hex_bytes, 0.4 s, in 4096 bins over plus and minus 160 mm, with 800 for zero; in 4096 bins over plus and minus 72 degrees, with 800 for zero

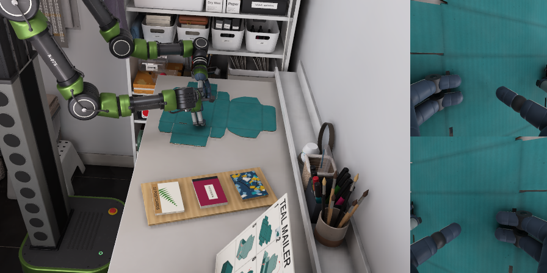R 28 908 1373, 30 88 36, 1 37 -93, 43, tips 0 -31 130, 12 30 130, -12 27 129. L 43 908 1505, 21 89 -42, -22 -37 -90, 42, tips 0 31 129, 12 -30 131, -12 -27 129. Base. Camera 923, 3 59 81, 100 -5 0

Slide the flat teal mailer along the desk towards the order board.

7CC93076D8007E97EFA358008008008008008008008238197BC93C87D8068047E7A3C8008008008008008008007E8813801801801
